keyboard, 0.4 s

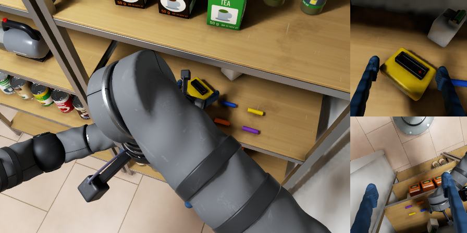R -51 515 172, 0 100 0, -83 0 56, 124. L 36 848 571, 27 61 74, 93 1 -36, 111. Camera 1722, -4 87 49, 100 4 0

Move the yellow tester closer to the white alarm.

L> a1 f7 s7 i1 l1 x28
